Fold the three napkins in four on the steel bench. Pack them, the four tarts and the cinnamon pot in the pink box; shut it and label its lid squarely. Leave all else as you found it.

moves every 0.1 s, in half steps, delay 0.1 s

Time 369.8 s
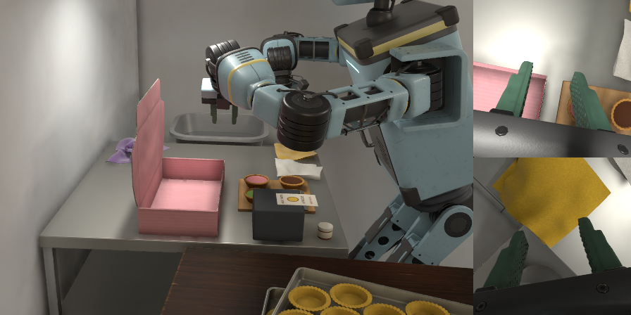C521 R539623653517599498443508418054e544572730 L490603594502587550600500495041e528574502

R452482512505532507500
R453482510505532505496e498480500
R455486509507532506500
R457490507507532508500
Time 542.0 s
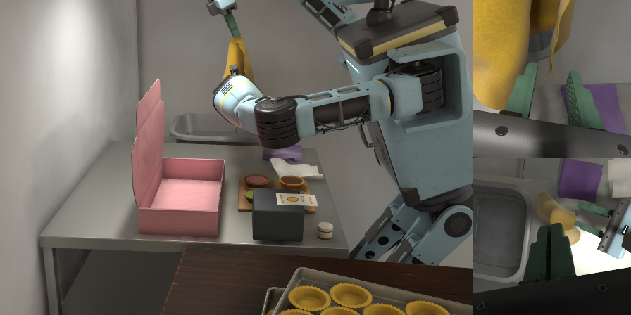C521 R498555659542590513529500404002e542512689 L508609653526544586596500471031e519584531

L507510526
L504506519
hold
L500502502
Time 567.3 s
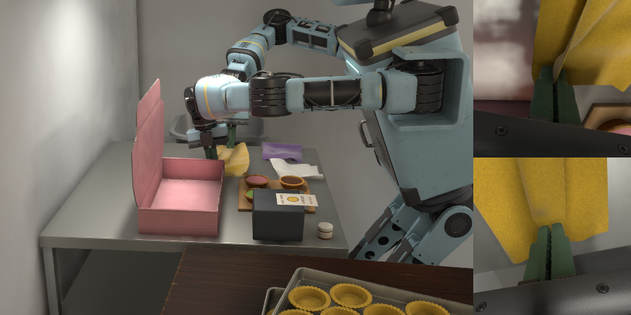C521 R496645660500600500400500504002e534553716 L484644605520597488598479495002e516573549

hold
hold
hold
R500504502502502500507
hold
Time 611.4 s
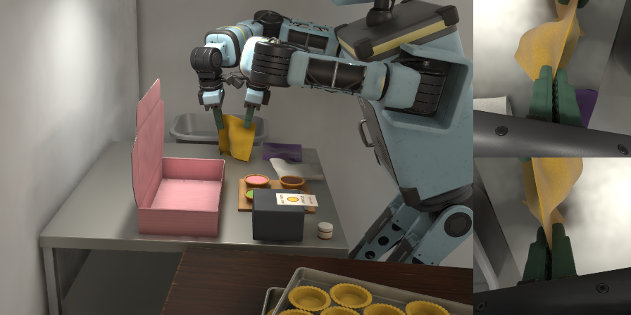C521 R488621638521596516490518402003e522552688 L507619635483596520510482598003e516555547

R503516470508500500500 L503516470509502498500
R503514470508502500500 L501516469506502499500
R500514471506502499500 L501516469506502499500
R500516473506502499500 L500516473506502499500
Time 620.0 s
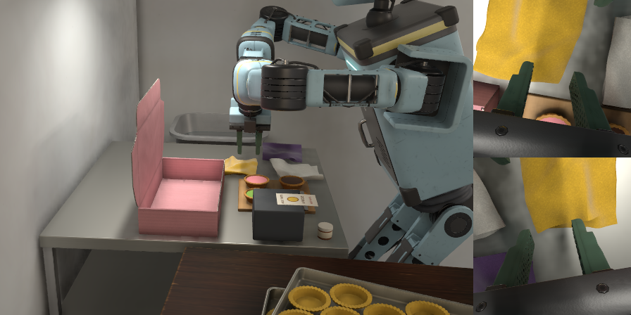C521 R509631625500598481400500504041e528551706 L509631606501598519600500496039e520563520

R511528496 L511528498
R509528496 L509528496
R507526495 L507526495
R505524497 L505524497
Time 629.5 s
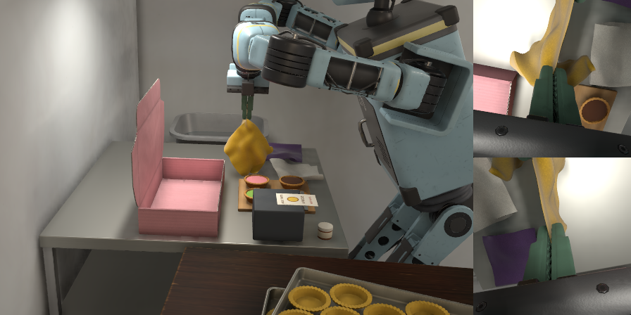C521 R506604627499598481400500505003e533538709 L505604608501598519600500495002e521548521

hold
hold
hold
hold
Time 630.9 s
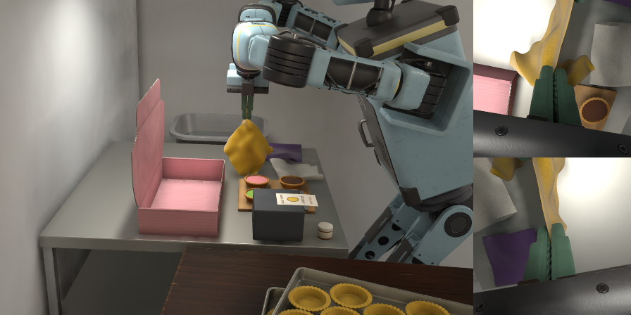C521 R506604627499598480400500505003e534538709 L505604608501598519600500495002e521548521

R490502506487502501500 L490492508492500500500
R488504508485502501500 L488492510490500500500
R486504507483502502500 L486492509489500502500
R484504507481502502500 L483492511489500502500
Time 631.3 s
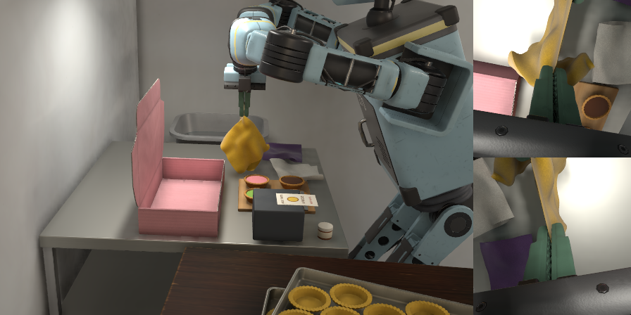C521 R504605628498595469400500507003e536543716 L503602609501599511600499495002e520545528

R486506507482502500500 L483490511487500501500
R487504505480502500500 L485490511487500501500
R487504505479504502500 L486490509487500501500
R487504505481504502500 L486492509488500499500
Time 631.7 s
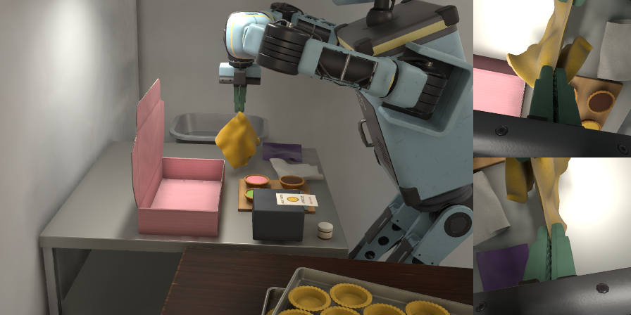C521 R500606630497590456400500508003e539550722 L499600612500600503600500495002e519543536

R487504505481502502500 L486492509490500500500
R487504503481502502500 L486494509489500502500
R485504503481504502500 L484494509489500502500
R485504503481506502500 L483492511487500501500
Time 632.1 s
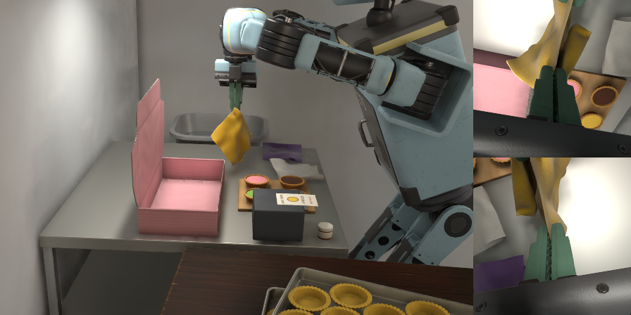C521 R498606630494584445401500510003e541554726 L497599613500600495600500495002e519542542

R487506503479506504500e516520520 L483492511487500501500
R487506501479504504500e516522520 L483492511487500501500
R487506501479504504500 L483492511487500501500
R485504501479504504500 L486494509488500499500
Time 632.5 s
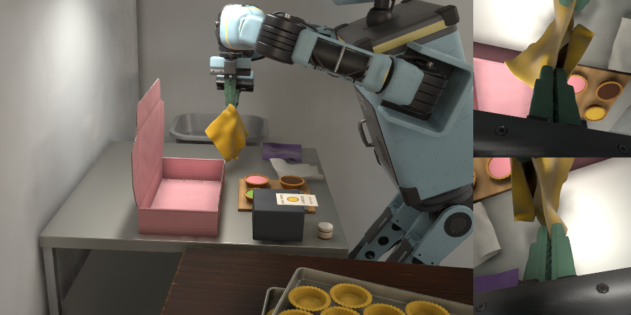C521 R495607631490573432401500514003e545561731 L492597616499599485600500495002e520541552

R487504501481504502500 L486494509490500500500
R489504502483504502500 L486494507489500502500
R492502500485504503500 L489494506491500502500
R494502501489504502500 L492496507494500501500
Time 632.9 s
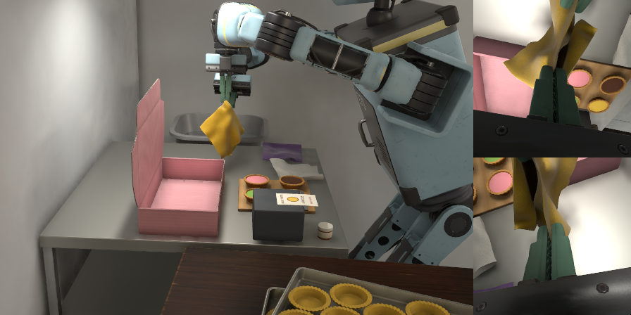C521 R492608631487564424401500517003e547565733 L490596618499597478600500495002e520541558

R496504501492502500500 L493498503
R498502502 L496500501498500500500
hold
hold
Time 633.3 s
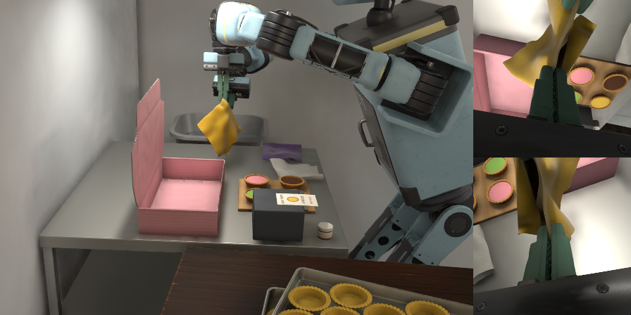C521 R491609632485559420402500519003e548568734 L488595619499597474600499495002e521541562

hold
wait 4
R501504496496502501500
R500506490493502503500
R501508488489502502500
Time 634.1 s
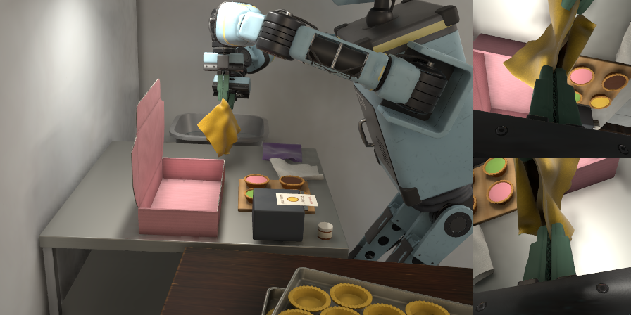C521 R491609631484557420402500520003e548570734 L488595619499597474600499495002e521541562

R501510486489502502500
R501510486489504504500
R503510488489504502500
R502508492491502502500
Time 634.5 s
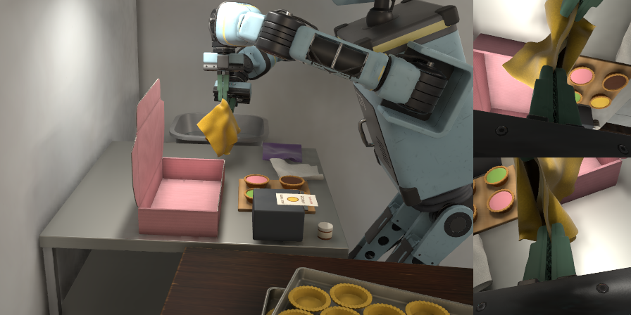C521 R491611628481550416402500522003e549574734 L488595619499597474600499495002e521541562

R501506494494500501510
hold
R498498500500500500511
R499498504
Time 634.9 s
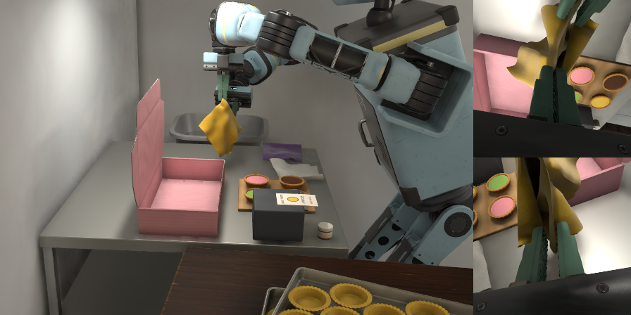C521 R492612627481547414402501522013e549576734 L488595619499597474600500495002e521541562

R501498506500500500512
R500498508
R500498510500500500508
R501500513
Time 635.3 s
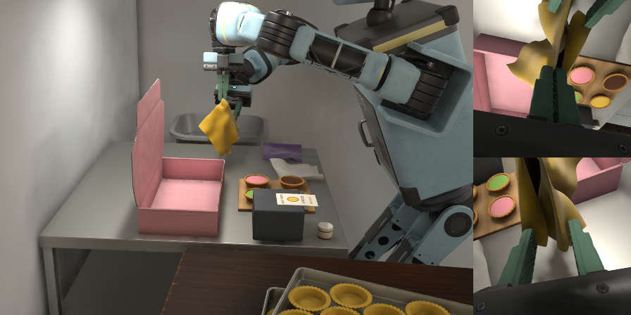C521 R491611628481547414402500522035e550576735 L488595619499597474600500495002e521541562

R505500513498502502507
R509500516496502501500
R512498519496502501508e521498517
R516498522496504501500
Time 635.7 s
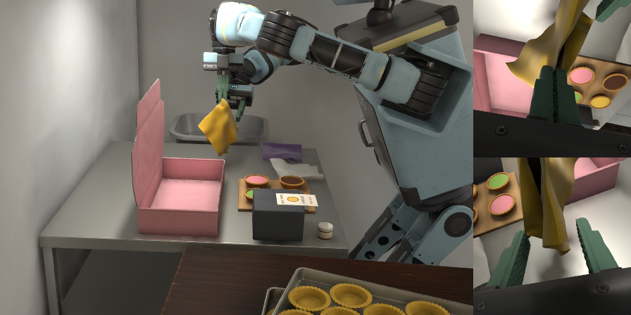C521 R493611632480545413403500523057e554576738 L488595619499597474600500495002e521541562

R517498524494504501507
R519500525494504501500
R517498524493504503508
R516498520493504503500
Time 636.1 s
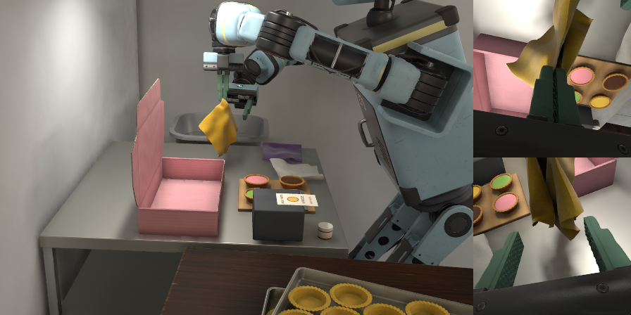C521 R496611636477542412403500526065e559577742 L488595619499597475600500495002e521541562

R515500518496504501507
R511498515496502501500
R508498512496502501500
R505500505
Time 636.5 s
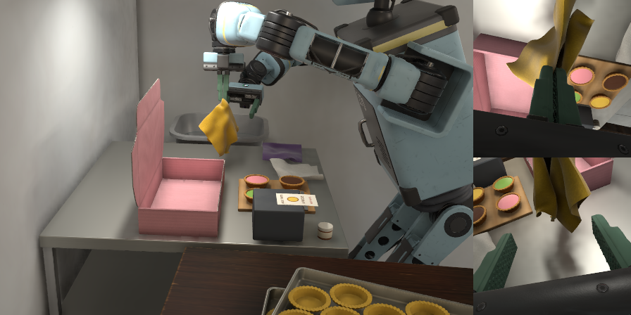C521 R499611640474538412404500529080e565578745 L488595619499597474600500495002e521541562

hold
hold
hold
hold
hold
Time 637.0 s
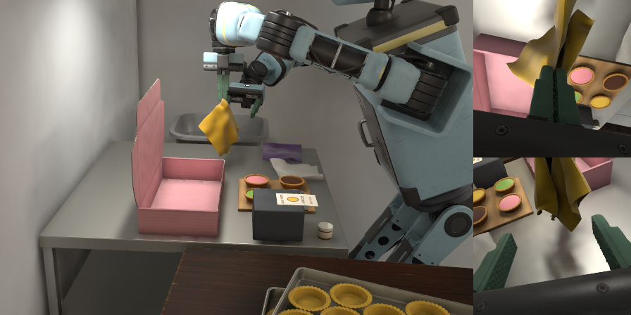C521 R500611641473537411404500529080e566578745 L488595619499597474600500495002e521541562

Re502508500
Re504520499 Le503492503
Re507526497
Re507528497
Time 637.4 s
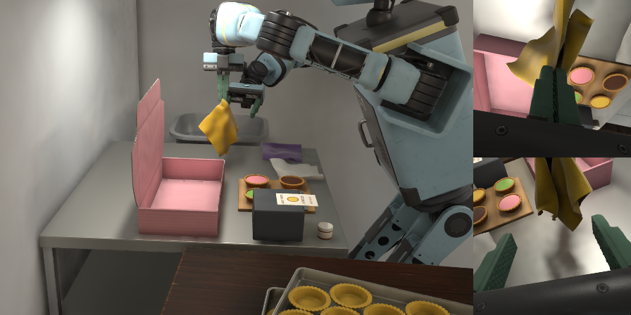C521 R500611641473537411404500529080e567580745 L488595618499597474600499495002e521540562

Re509530498
R500502500e507530495
Re508530493
Re508532493
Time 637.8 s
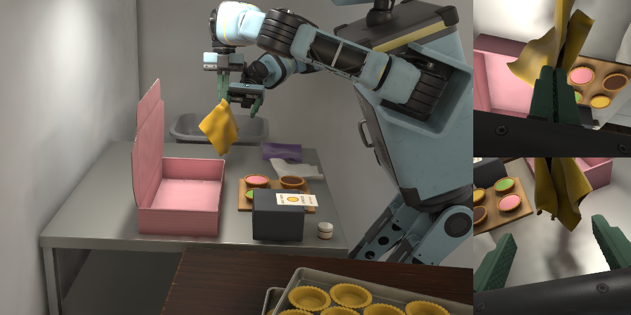C521 R500610641473537411404500529080e568586745 L488595619499597474600500495002e521540562

R500502500500502500500e507526495 L500500500498502502500
R502500500500504500500e506514499 L500500498495506503500
R504500499500506500500e506502501 L501500496491510502500
R504500499500508500500e507496504 L501500496489512504500
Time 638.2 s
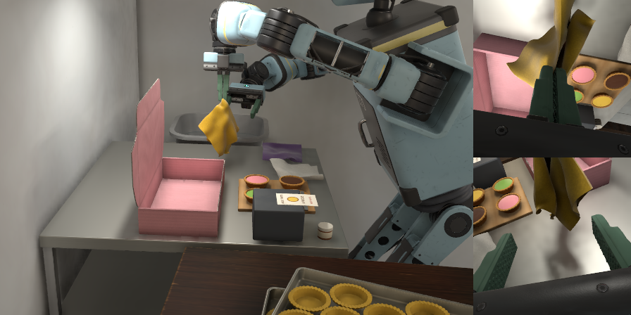C521 R500611641472537412405500531080e570592744 L488595618497596472600501492002e522539563

R507500497500510500500 L501500496489514504500
R509502498500512500500 L501502494487516505500
R507500497500512500500 L499500494485518505500
R507498495500510500500 L499500494485520505500
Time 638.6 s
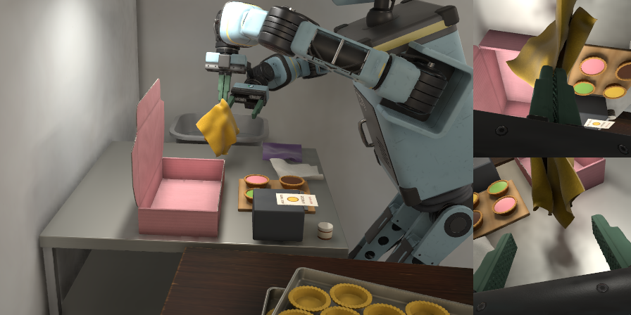C521 R502611640465538414408500538080e572590745 L489595617490593464598503481002e523538565

R507500495500510500500 L499500494484522507500
R508500493500512500500 L499500494484522507500
R508500490500514500500 L501500494482522506500
R509500486500514500500e498506498 L501500494482522506500
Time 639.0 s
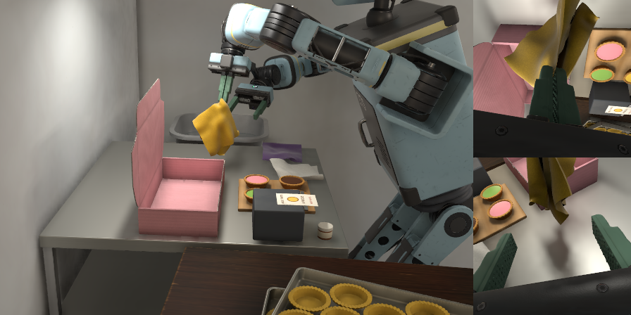C521 R503611639458538418411500546080e573589746 L488595616480587456594504465002e524537567

R512500484500514500500e497514493 L499498494485520505500
R510498482500516500500e498526489 L499498494485520505500
R508498481500516500500e497536485 L499500496485518505500
R508498481500516500500e496538483 L499500496487518505500
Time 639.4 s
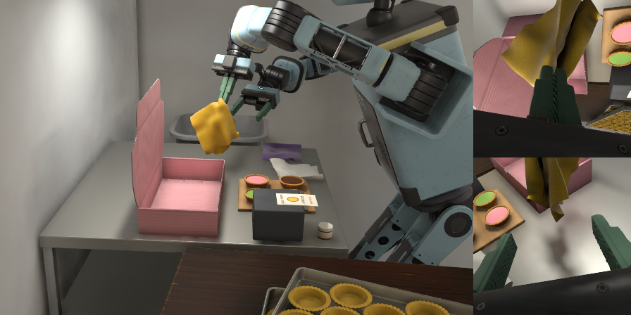C521 R505611636450538422416500554080e572592745 L488595615470581450588503452002e525536568

R508500483500516500500 L499500496489516506500
R505498485500514500500 L501498496489512504500
R507498487500510500500 L500500498491510502500
R504498491500508500500 L498500500493508503500
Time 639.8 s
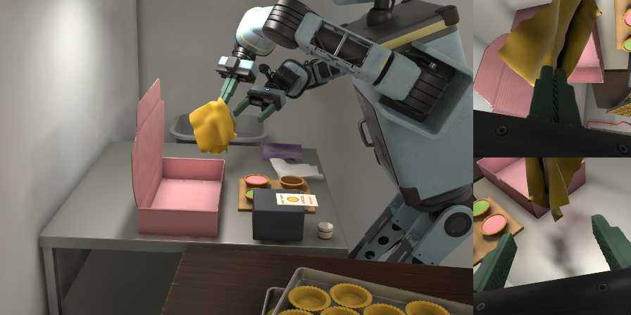C521 R507610632442538428422500563080e571600741 L488595614461575447582501442002e525534569

R503500495 Le497508497
L500500500
R500500500 L500500500500502500500
L500498500
